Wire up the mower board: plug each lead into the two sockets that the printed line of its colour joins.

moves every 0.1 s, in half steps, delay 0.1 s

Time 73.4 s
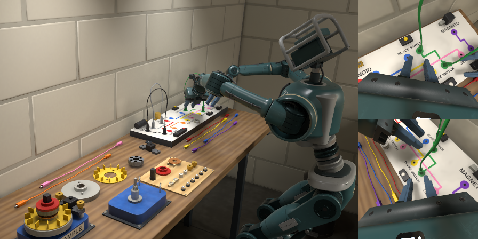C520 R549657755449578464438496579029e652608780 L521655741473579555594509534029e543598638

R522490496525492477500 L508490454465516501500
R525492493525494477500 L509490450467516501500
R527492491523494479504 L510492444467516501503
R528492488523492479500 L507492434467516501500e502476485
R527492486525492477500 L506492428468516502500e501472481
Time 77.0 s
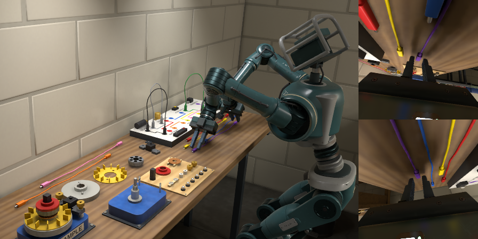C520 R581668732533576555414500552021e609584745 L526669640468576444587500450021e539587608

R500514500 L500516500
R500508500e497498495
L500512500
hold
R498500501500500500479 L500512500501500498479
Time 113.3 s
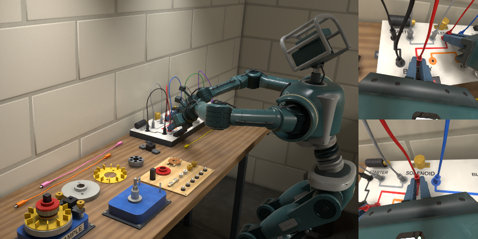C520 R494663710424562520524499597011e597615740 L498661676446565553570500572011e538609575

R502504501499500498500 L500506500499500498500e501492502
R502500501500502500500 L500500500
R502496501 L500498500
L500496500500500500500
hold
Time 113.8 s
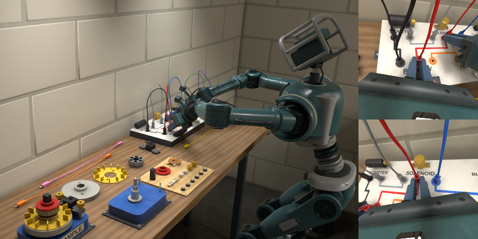C520 R494663710424562520525499597011e597615741 L498661676446566553570499572011e539608575

R502496501500500500500
hold
R502496501500500500515 L500496500501500502515
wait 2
L502502499
hold
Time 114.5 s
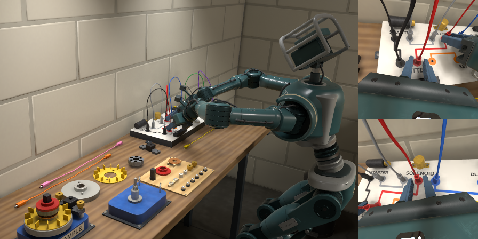C520 R494662711424562520525499597026e597614741 L498660676446565553570499572026e539608575

hold
hold
R517490495501500498500 L511490489498500499500
R533480491503496495500e510474516 L523480477496504499500
R539480492507490488500e512464515 L524478475485512498500
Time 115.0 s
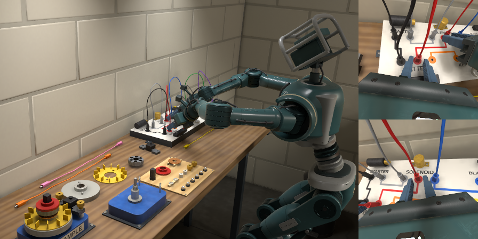C520 R495661710424562520525499597026e598614742 L499660675446566553570500572026e539608574

R536486496513484478503 L521486478472518497503
R531490500516480473500 L516490481466520497500
R531490500516478473500 L516490481466522497500
R532490502516478473500 L516490481468522498500
R534490503516478473500 L513490480468522498500
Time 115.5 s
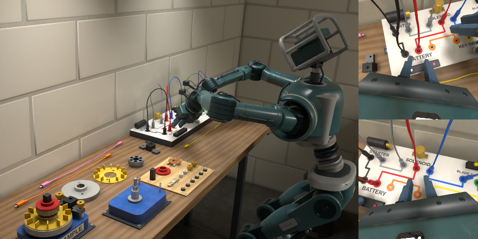C520 R505657709435574517508485598029e600605744 L505655670455578544580513558029e541601573

R537488507518480473500 L513488478466522497500
R541486508518480473504 L515486477466522497504
R546486508516478473500 L517484477468520498500
R548484510516478473500 L517484477468520498500
R551482513516480473500 L516482475466522497500
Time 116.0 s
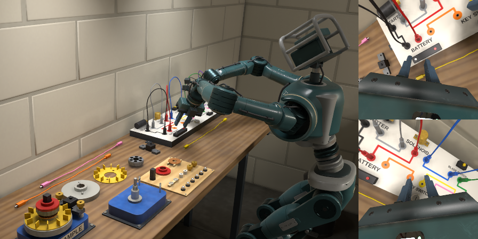C520 R517653711454587518480470593033e602599746 L510652663465590525591527532033e541595576

R554482517516480475500e514470507 L516480473466522497500e505472517
R559480519516480473500 L516478473468522498500e507470517
R566476522518480473503 L515478471468522498503
R566474524518480473500 L515476469468520496500
R569474525516480473500 L515474469468520496500
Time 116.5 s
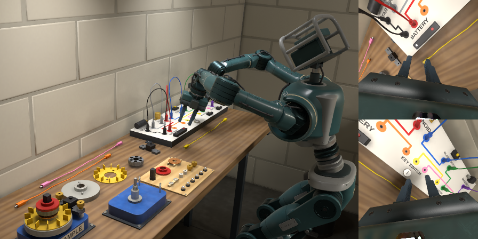C520 R533647716472593525455465582036e607592748 L514646655470595503595530503036e543588580

R569472527516480473500 L516472469467522499500
R569472527516480473500 L516472469467522499500
R569472527518478473500 L515472469467520499500
R569472525518478473500e525472508 L513474470468520496500
R565472526518480473500e522472506 L511474472468522496500
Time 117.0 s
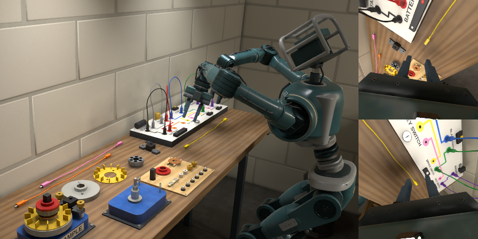C520 R552639723490593535431468565036e614586752 L518639647470593480594525475036e544582584

R561472525516480473500e525464500 L512474474467522499500
R556474524516480473500e526452489 L510474477467520499500
R551476521518480473500e527446478 L509476479468520498500
R546476517517480471500e523446471 L507476481468522496500e512474522
R540478516516482473500e520450468 L508478483468520496500e519464526
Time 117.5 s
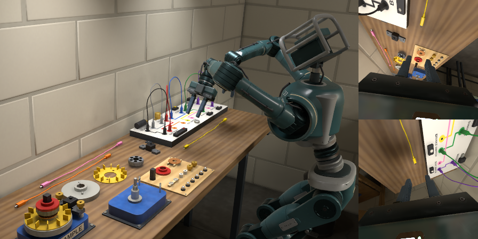C520 R568632729505587549414479546036e621575751 L521632640466585459586511451036e546577588

R531480515513484480500e519456470 L505480488475516498500e518468522
R521484509508488485500e511474480 L504484493481512499500
R509490504504494491500 L501490496
L500496500498502501500
R500500500 L500500500
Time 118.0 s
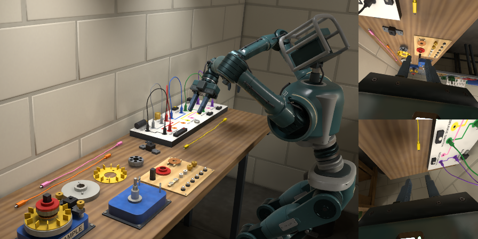C520 R574628732512581557407490535036e625566745 L522628638462577449580500440036e549571593

hold
L500500500500500500500
B499501500
B500503500
B500505500
B501507500
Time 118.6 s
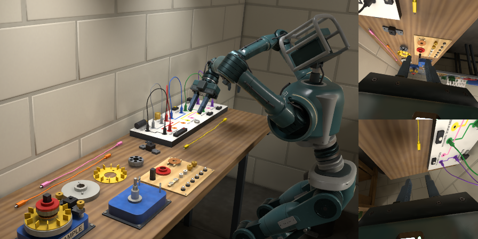C520 R574628731512581557407490535036e625566745 L522628637461577449580500440036e549571592

B501510500
B501512500
B501514500
B501515500
B501518500
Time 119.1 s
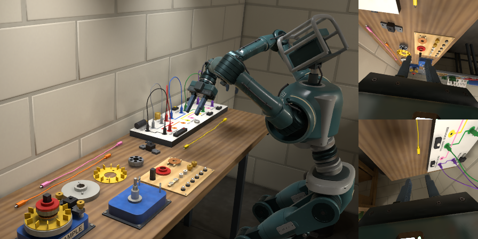C520 R571628727512581557407490535036e622566740 L519628633461577449580500440036e546571588

B501520500
B501521500
B502523500
B502525500
B502527500
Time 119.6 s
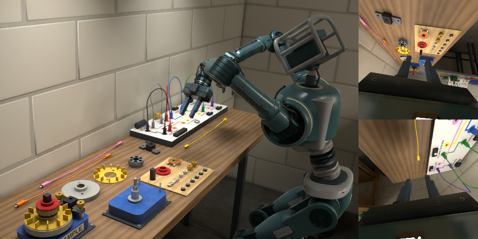C520 R565628718512581557407489535036e616566731 L513628624461577449580500440036e540571579

B502528500
B502530500
B502531500
B502533500
B502534500
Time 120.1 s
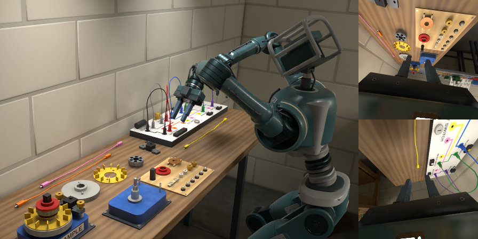C520 R556628704512581557407490535036e607566718 L504628610461577449580500440036e531571565

B503535500
B503536500
B503537500
B502537500
L500500500 B502538499
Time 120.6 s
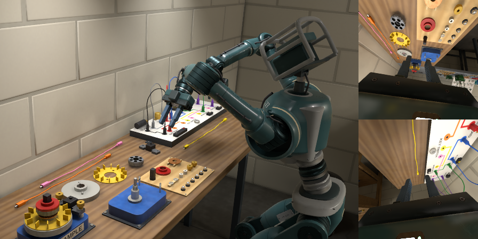C520 R545628688512581557407490535036e597566702 L494628594461577449580500440036e521571549

B503539499
B503539500
B503540500
B503540500
B503541500
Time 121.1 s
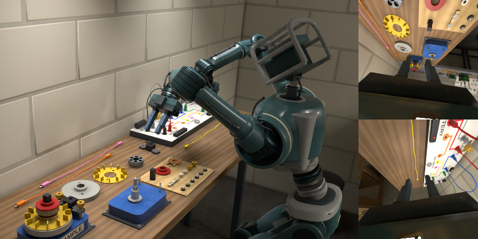C520 R534628670512581557407490535036e585566684 L482628576461577449580500440036e509571531

B502540500
B502541500
B503540500
B503540500
B503540500
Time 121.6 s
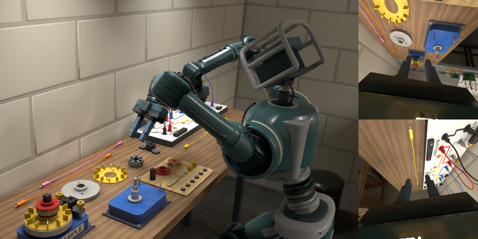C520 R523628653512581557407489535036e573566665 L471628559461577449580500440036e497571513

B503540500
B503538500
B502537500
B502537500
B503536500
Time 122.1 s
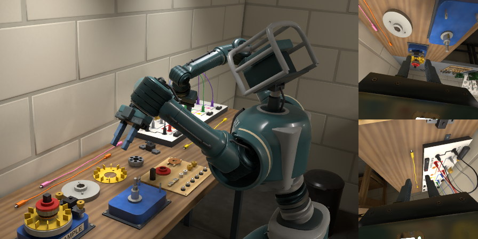C520 R510628634512581557407490535036e561566647 L458628540461577449580500440036e485571495

B503535500
B502533500
B502532500
B502531500
B502530499
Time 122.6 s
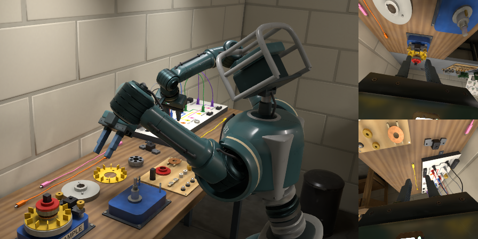C520 R500628618512581557407489535036e551566631 L448628524461577449580500440036e475571479

B502528500
B502527500
B502525500
B502523500
B501521500
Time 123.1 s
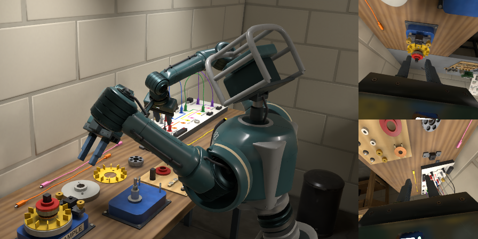C520 R491628605512581557407490535036e543566619 L439628511461577449580500440036e466571466

B501519500
B501518500
B501516500
B501514500
B501511500
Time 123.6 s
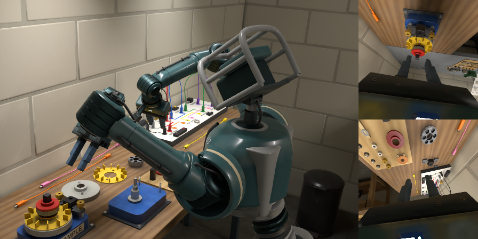C520 R486628596512581557407490535036e537566610 L434628503461577449580500440036e461571458

B501509500
B501507500
B500505500
B500503500
hold
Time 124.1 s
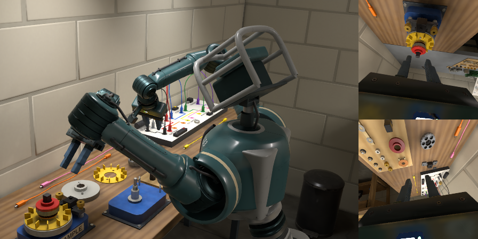C520 R483628593512581557407490535036e534566606 L431628499461577449580500440036e458571454

hold
hold
hold
R484508509 L484508509
R464516520 L464518520
R438528533 L438532533500498500500
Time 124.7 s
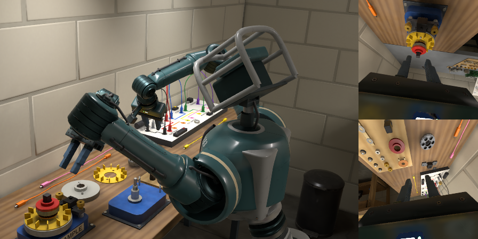C520 R482628593512581557407489535036e534567606 L430628499461577449580500440036e458571454

R420538540502500499500e451536486 L420540542500496500500
R412544544504500499500e445540480 L415546546500496500500
R412544544e445548480 L415548546500496500500
R414548544504500499500e444556478 L417552547500496500500
R416554543e443560472 L419556546500494500500
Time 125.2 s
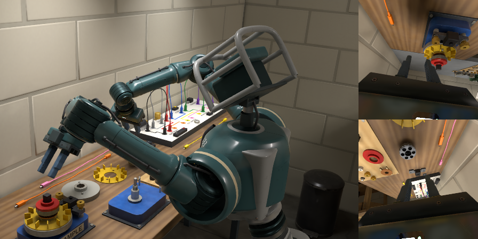C520 R462638604514580558407490536036e521577602 L410639510464577448582500443036e451580469

R420558540504500501500 L420560542501492502500
R424562539506500500500 L426564541501492502500
R440560531506498498500 L442562532501494502500
R458554522506498498500 L463556522500494500500
R476540511 L481542513
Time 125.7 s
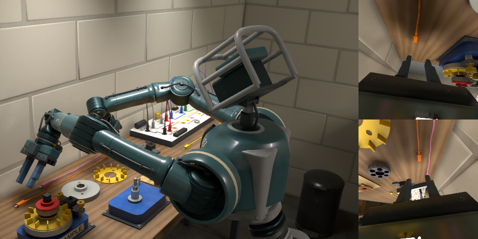C520 R442654614516578561407490536036e506596594 L390655521468577445586500449036e448598490

R489530505502500501500 L489530507501498502500
R496516501 L494516502
R498508501 L500508500
Re502508506 L500502500
hold
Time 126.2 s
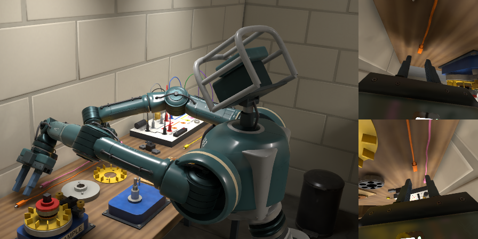C520 R439661616516576563407490536036e503603591 L387662522468577444587500451036e449605495

hold
hold
R500508500500500500488 L500508500500498500485
R501516502 L499516498
R501524502 L499524496500498500500
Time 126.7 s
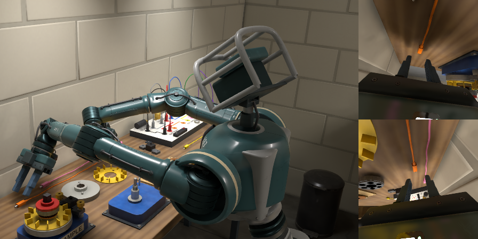C520 R439661616515576563407489536031e503604592 L387663522469577444587500451035e449605495

R501528502 L498530494500498500500
R499528502 L499530498
R501526502 L500526500
R500520500 L500522500
R500514500 L500516500
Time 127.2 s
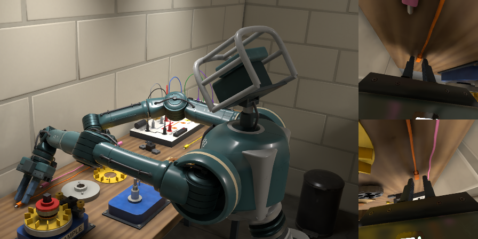C520 R439668617515576563407489536024e503608592 L387670522469577444588500453021e448610495

R499508498 L500510500
hold
L500510500499500498500
R498500501500500500476 L500510500499500498479
hold
